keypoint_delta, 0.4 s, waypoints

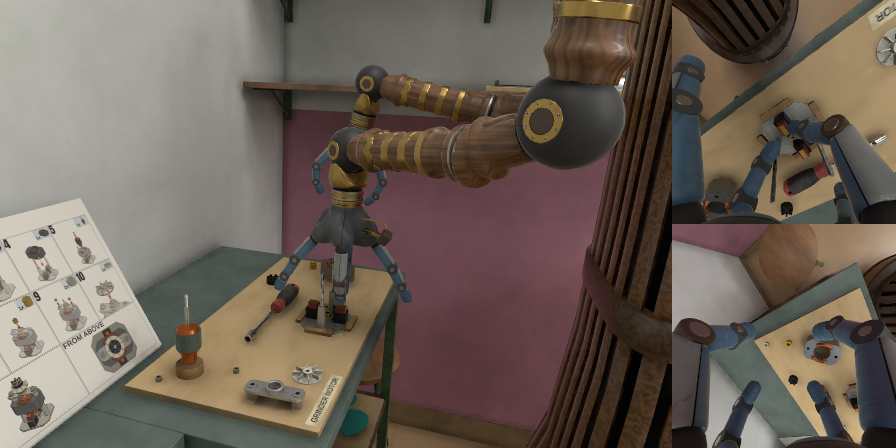R 33 259 1209, -18 97 15, -6 14 -99, 104, tips 0 -62 179, 62 0 179, 0 62 179, -62 0 179. L 28 389 882, -1 100 0, -13 0 -99, 22, tips 0 21 179, 127 0 172, 0 -20 178, -126 0 172. Base. Camera 471, 1 27 96, 100 -4 0

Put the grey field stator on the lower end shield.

R483539460489510476553499489t500500500i500500500m500500500r500500500 L489433470490499497485499506t500501500i514500490m500499500r482500486 B500500500
